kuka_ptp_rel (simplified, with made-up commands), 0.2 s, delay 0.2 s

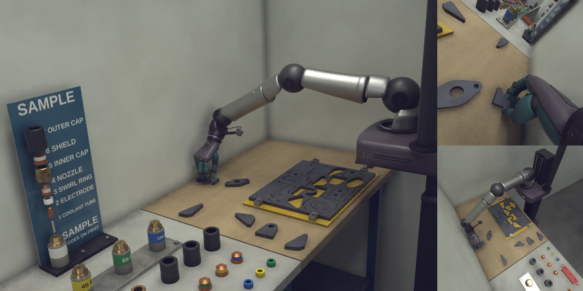R joints -11 83 -13 38 -122 -65 74, 698 197 19, 0 2 -100, 5 100 2, 16, tips 15 29 124, 24 60 125, 7 61 125, -10 40 61, -21 40 55. Torso joints 787. Base. Camera -361 1495 723, 58 -75 -33, -80 -59 -6

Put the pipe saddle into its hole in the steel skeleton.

PTP_REL {A1 0.04, A2 -1.32, A3 0.25, A4 0.65, A5 -0.61, A6 -0.43, A7 0.53}
GRIP(0.9)
SET_thumb({thumb_x -1.0, thumb_y -2.3, thumb_z 1.5})
SET_index({index_x 0.2, index_y 0.8, index_z 1.0})
SET_ring({ring_x 0.1, ring_y 0.5, ring_z -1.5})
SET_little({little_x -0.4, little_y -0.1, little_z -1.0})
